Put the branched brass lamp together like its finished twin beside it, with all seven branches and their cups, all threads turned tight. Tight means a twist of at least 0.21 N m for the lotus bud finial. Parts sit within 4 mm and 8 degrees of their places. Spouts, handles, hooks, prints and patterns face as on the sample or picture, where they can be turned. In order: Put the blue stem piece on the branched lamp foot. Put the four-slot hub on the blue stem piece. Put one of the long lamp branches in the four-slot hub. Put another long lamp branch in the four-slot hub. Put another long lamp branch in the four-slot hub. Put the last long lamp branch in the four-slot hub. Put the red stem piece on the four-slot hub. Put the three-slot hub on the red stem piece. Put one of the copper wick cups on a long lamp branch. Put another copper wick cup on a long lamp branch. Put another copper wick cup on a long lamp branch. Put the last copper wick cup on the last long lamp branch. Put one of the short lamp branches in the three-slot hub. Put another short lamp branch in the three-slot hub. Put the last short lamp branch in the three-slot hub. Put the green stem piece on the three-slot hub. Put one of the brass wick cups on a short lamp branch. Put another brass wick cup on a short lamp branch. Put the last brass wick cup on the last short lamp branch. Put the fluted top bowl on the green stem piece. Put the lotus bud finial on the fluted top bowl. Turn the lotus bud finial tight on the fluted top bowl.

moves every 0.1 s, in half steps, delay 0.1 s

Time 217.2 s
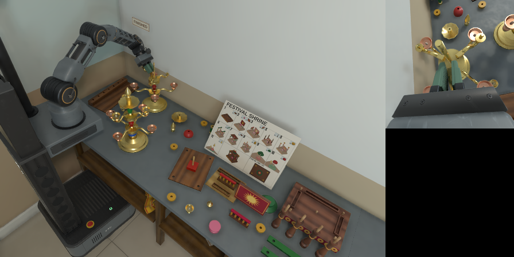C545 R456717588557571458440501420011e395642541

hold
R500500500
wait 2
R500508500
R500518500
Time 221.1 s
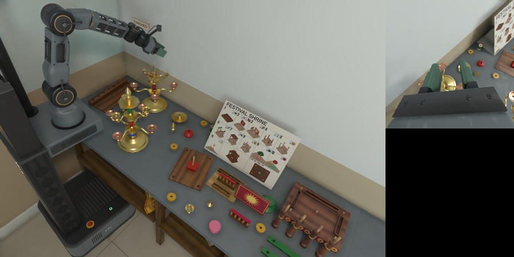C545 R477668562578557525530501405040e380608495

hold
B500500501
B497500505
B492500514
B486500525
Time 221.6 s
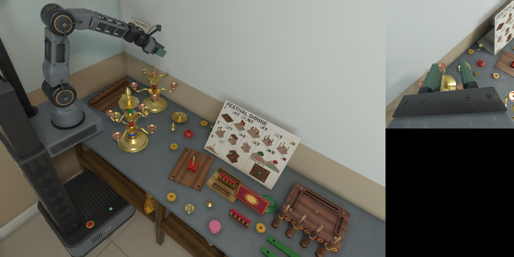C545 R476668562578557526531501405040e380608495

B480499536
B474499545
R497500501 B469499552
B465498558
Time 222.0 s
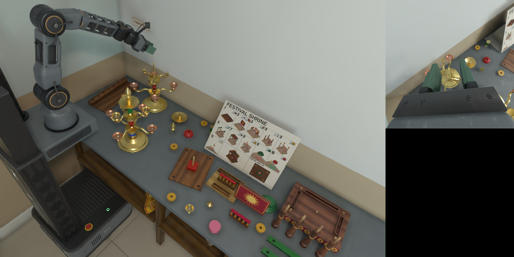C545 R462668567575557533540501408040e372608491

R498500499500498500500 B461498567
R498498499 B457497572
B455497576
B453496579
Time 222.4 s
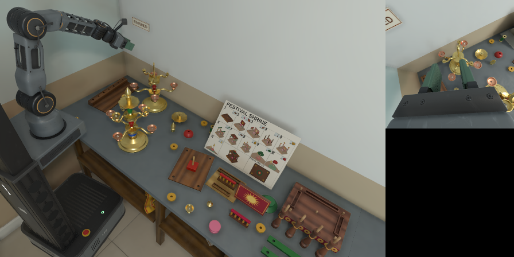C545 R431668573567557547557501418040e358608481

B452496581
R500500500 B451496581
B451496580
B453496579
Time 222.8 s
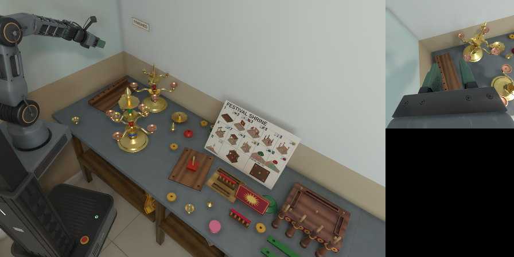C545 R387667570552557564577501436040e344608465

B455496576
B457497571
B460497564
B464498560
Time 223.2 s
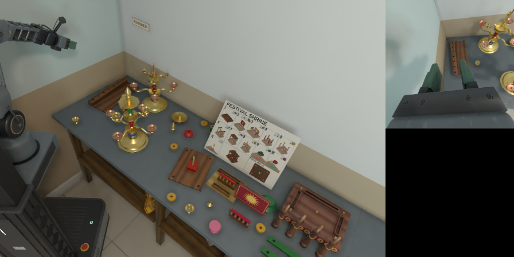C545 R353667559537557574589501455040e334608446

B469498553
R502502501 B474498544
B479499535
B485499524
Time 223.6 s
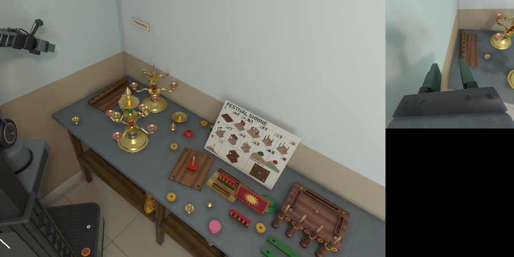C545 R334667549526557578595501468040e329608432

R503500504 B491499515
R503500504 B495499508
R503502502500502500500 B493499504
B485499504
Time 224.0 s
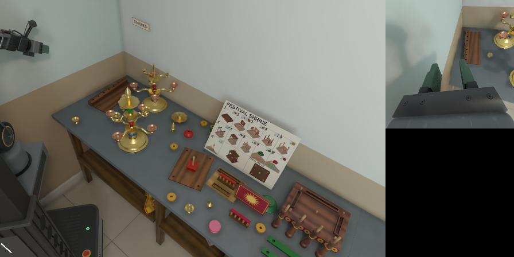C545 R328667545522557579596501472040e329608427

R499498497500500500500 B473499506
B462499505
B453499504
B446499505
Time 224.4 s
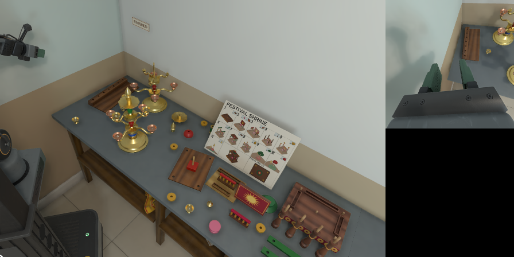C545 R327667532521557580597501474040e330608417

R501500498 B440499506
B435500507
B432500508
B431500510
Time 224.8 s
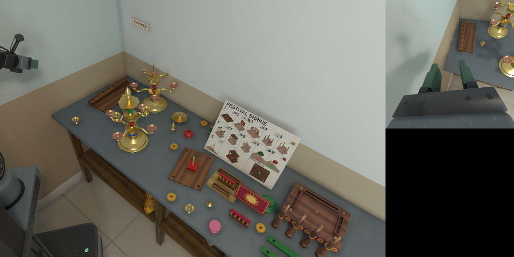C545 R330668507519557580597501477040e336608393

R500500500 B432500511
B435500510
B440500510
B446500509
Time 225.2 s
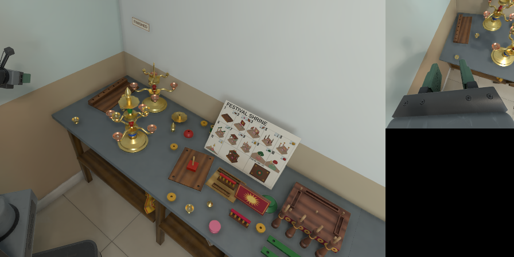C545 R333667482516557581598501480040e343608365

B454500508
B463500506
B473500505
B484500503
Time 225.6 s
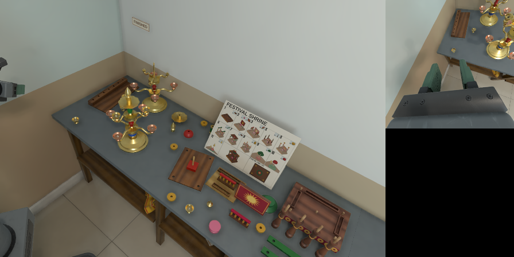C545 R336667461514557581598501482040e349608346

B495500501
B503500495
B511500487
B517500477
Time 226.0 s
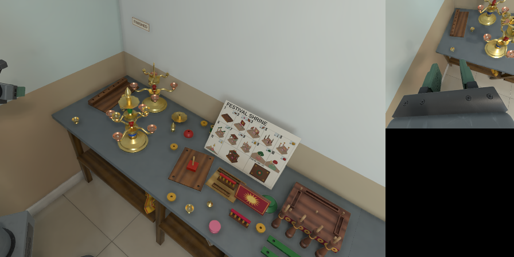C545 R338667459515557581598501481040e350608343

B524500467
R501502503 B529499458
R503500502 B535499449
B540498442
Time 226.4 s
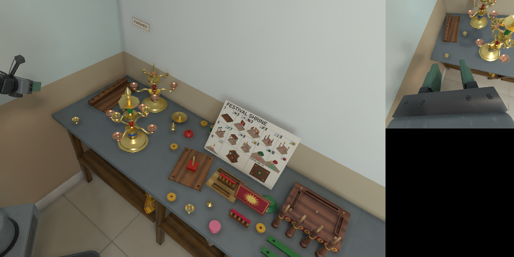C545 R352667471524557579596501470040e351608352

B544498435
B548497428
B551497424
B553496421
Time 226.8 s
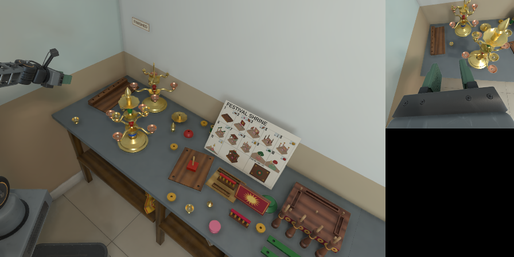C545 R375667486537557574589501455040e355608371

R503500499 B555496419
B556496417
B556496418
B554496418
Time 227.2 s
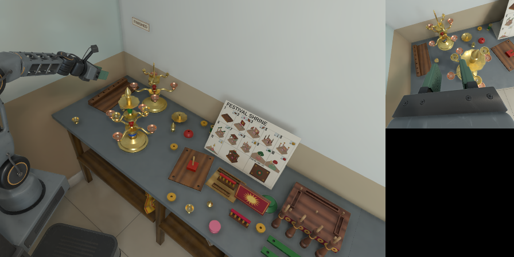C545 R412667500553557563576501435040e365608393

B553496421
B550496425
R500500500 B547497431
B544497436
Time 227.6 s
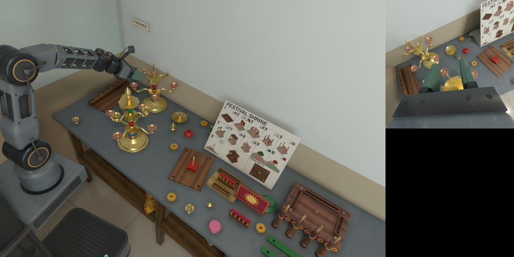C545 R451668505566557548558501419040e379608412

B540497443
R500500500 B534498449
B528498460
R497498498 B522499469
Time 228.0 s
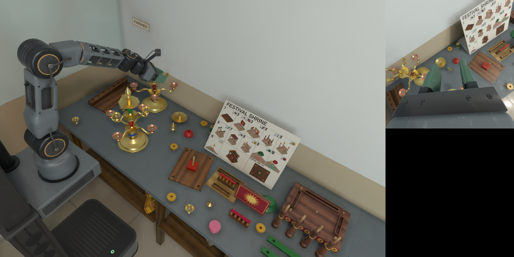C545 R482668502574557535542501409040e393608424

B516499477
R497500501 B510499486
R497498501
hold
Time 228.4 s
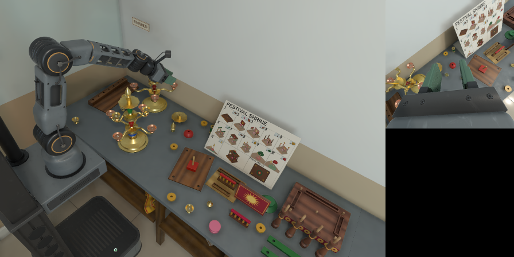C545 R491668501576557530536501407040e399608428

hold
hold
hold
hold
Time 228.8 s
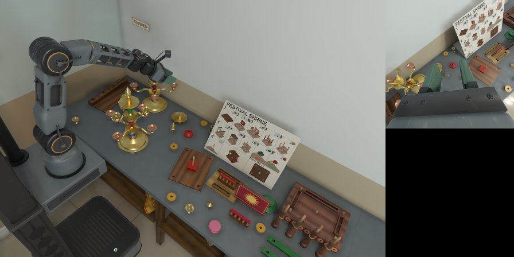C545 R491667501576557531537501407040e399608428

hold
hold
hold
B500500500
B505500493
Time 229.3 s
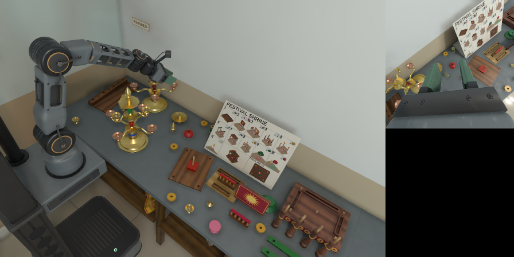C545 R491667501576557530536501407040e399608428

B515500477
R504502500 B526499460
B533499451
B534499453
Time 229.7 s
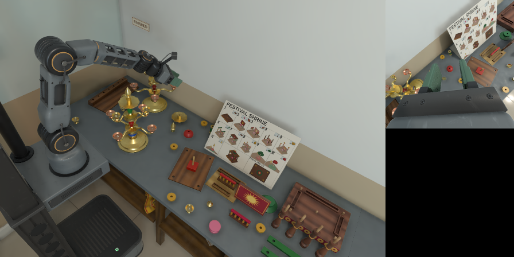C545 R502667496579557525529501404040e405608431

B528499461
B516500477
hold
R494496499
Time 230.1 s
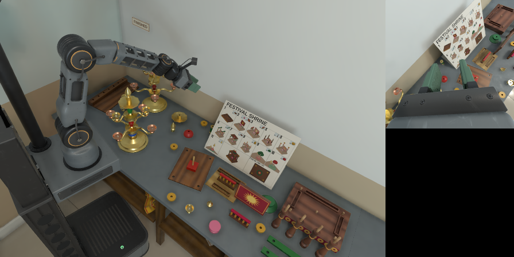C545 R520668490581557516518501402040e416608436

hold
hold
hold
hold
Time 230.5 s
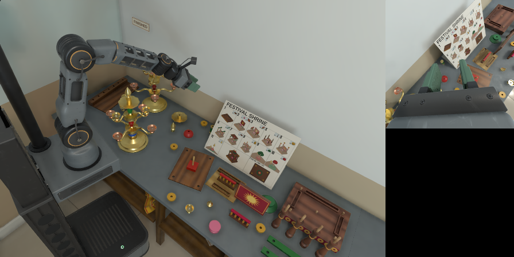C545 R520667490581557516519501402040e416608436

hold
hold
hold
hold
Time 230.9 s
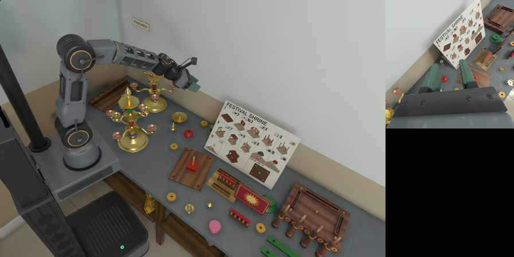C545 R520667489581557516518501402040e416608436

R505520512
R512544527500498500500
R519568543
R522582551501498498500
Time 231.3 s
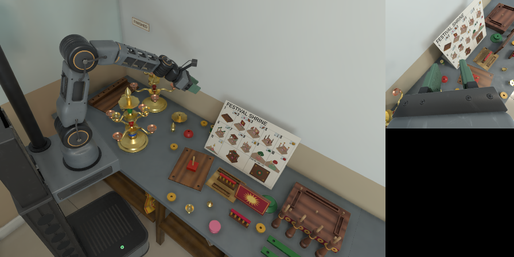C545 R521672492581557516519501402040e419609438

R525590553501498498500
R527594554
R528596552500498500500
R530596549501498498500
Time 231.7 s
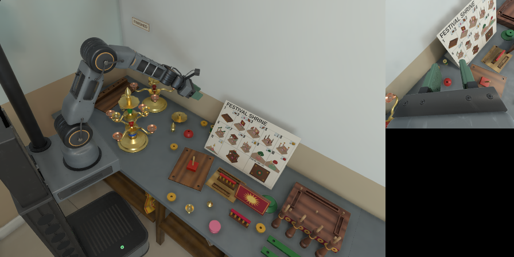C545 R526690503581556517520501402040e431617449

R531596547501498498500
R535596545499496497500
R537598541499496497500
R538598539502496497500
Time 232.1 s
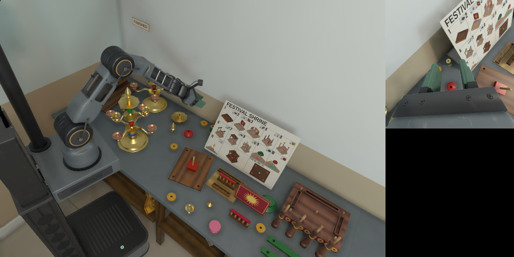C545 R533711513581556518522501402040e443630461

R540596539502496497500
R543594538501494498500
R550594533
R556590527501496498500
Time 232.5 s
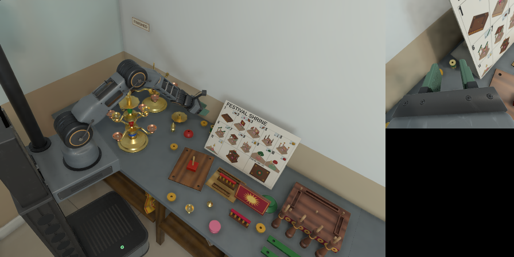C545 R541732522581554521525501403040e453649470

R560586515
R560576504
R546556496
R531536494
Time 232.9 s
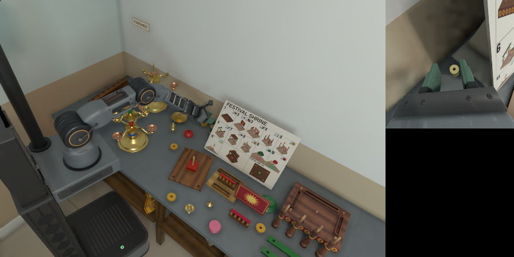C545 R553750526581554523526501404040e461672472

R517516498
hold
R503498499
hold
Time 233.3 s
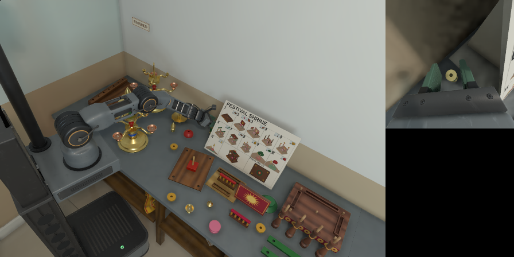C545 R557755525581554523526501404040e462679472

hold
R501518503
R502538505
R502550505
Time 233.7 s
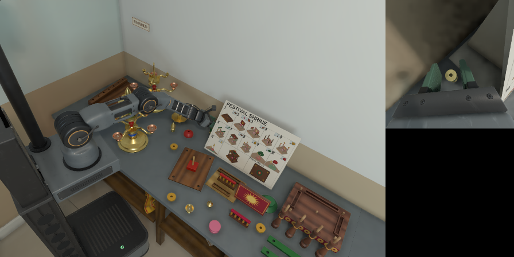C545 R557758526581554523526501404040e462681472

R501546503
R500540500
R500532500
R500518500
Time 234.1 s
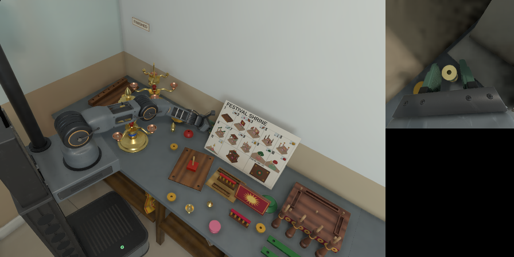C545 R558767526581554523526501404040e462691472

hold
hold
R500500500500498500460
R500502500
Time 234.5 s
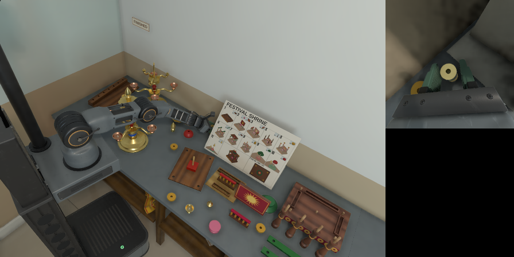C545 R558768526581554523526501404040e462694472

hold
hold
hold
hold
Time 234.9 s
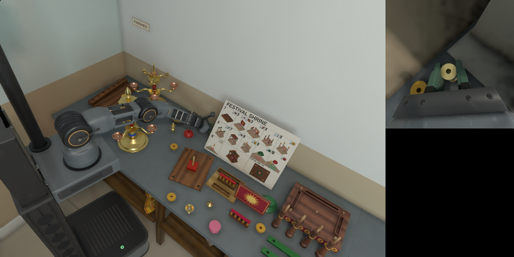C545 R558769526581554523527501404026e462694471

hold
hold
R500482500500500500506
R494464503
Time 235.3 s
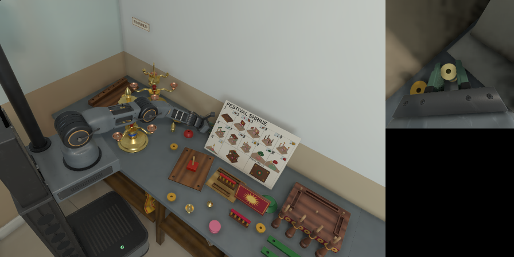C545 R557769526581554523527501404026e462694471

R477446512500498500500
R456444521498496499500
R439436532498496499500
R427432537500494500500
